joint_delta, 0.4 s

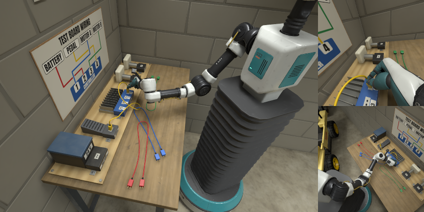R joints 26 5 68 -52 -80 142, 554 -428 102, 62 -40 -67, -54 -84 0, 0, tips 15 42 125, 16 53 126, 6 43 72, -10 40 64, -21 39 58. Torso joints 427. Base. Camera 733 465 782, -30 -67 -68, -93 36 6

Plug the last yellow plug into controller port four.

R499499476496515520500t502518493i504479491m500500496r500500496l501501497 B500500500
